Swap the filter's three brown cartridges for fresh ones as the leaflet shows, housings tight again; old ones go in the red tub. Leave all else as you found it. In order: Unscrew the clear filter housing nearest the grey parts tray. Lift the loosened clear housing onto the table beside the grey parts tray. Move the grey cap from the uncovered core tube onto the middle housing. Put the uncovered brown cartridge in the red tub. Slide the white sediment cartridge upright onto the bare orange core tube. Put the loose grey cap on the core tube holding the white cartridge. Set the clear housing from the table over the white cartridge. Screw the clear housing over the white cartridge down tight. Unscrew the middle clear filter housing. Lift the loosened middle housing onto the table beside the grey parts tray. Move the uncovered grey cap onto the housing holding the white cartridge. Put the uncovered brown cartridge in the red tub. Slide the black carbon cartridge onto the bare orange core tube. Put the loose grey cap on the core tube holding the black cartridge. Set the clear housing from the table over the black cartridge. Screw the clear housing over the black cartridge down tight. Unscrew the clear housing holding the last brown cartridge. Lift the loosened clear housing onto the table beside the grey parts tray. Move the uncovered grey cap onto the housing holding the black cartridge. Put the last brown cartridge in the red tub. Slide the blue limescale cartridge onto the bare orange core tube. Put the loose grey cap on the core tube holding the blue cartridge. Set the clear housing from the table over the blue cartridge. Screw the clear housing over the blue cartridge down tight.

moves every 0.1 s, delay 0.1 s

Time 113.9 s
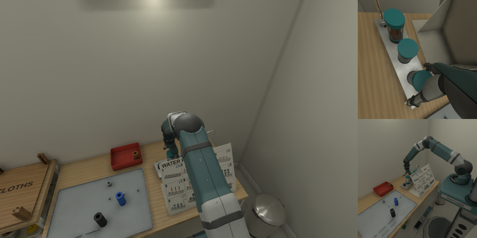C539 R482700416447580529570560461096t512521627i526641600m504645610e508584343

R498500489500438500500t501499501i500503497
R502500489500438500500i500503497
R504500489500438500500t501499500
R506500490500438500500t499501500i500502497
R507500492500439500500
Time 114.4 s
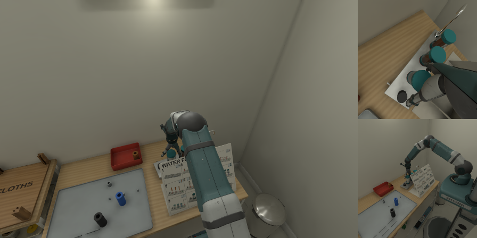C539 R482700408450580467566560544096t513520628i526643598m504645610e510584344

R509500494500439500500i500499501
R511500495500438500500t500502500i500498502
R511500498500438500500
R511500500500438500500
R511500503500438500500
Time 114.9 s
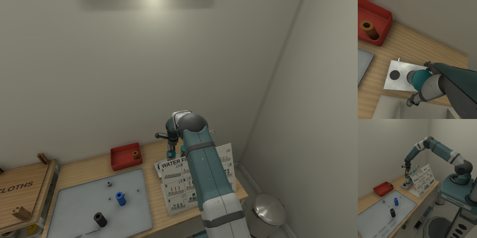C539 R489700404506580440491560580096t512522628i526641599m504645610e511587345

R511500505500438500500
R509499507500439500500
R507499509500438500500
R504500510499438500500
R502501511499438500500
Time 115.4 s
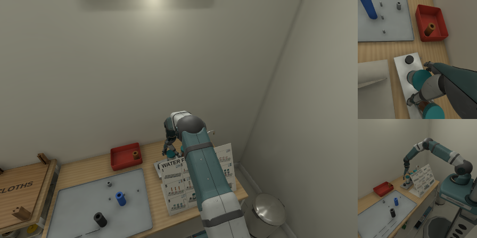C539 R496700409556580479425560529096t512522628i526641599m504645610e509590346

R500500511500439500500
R498500511500438500500
R495500510500438500500
R493501509500438500500t500499500
R492502508500438500500
